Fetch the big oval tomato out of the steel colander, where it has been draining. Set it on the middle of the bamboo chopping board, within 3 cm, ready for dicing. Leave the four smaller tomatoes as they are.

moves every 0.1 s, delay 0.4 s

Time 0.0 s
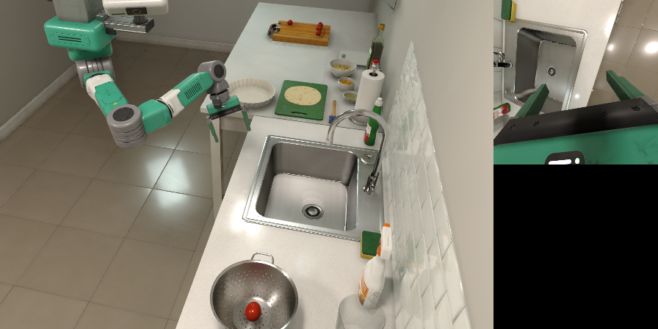C541 R489718549531590470406523474110e412677504

hold
B500496497
B500485489
B500471478
B501457468
B503448461
B504442457
B505441456
B508445457
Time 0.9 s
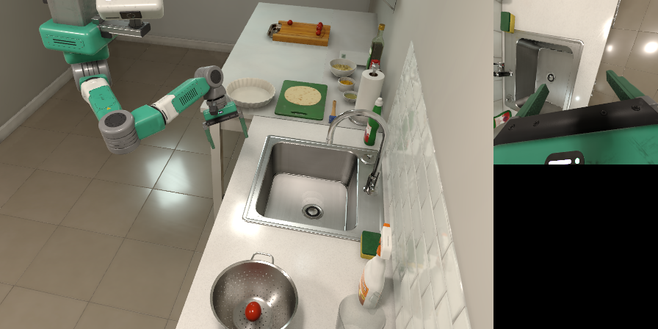C541 R484718531529590468405523480110e405677490

B509451462
B508461470
B506475480
B503489490
hold
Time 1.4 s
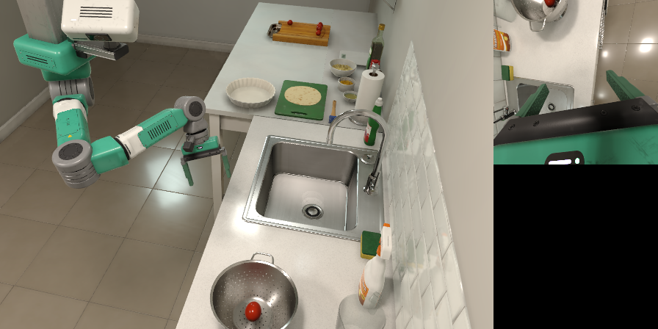C541 R470718482524590464403524495110e385677455

hold
hold
hold
hold
B500497500
